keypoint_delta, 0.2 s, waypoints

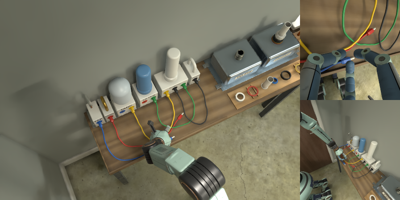R 63 1329 350, 23 82 52, 97 -18 -15, 18, tips 0 -17 147, 14 9 147, -15 9 146. Base. Camera 1414, 0 93 36, 100 1 0

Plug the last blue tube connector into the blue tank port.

R485508498522498498527494484t500499500i500500500m499501500 B500500500
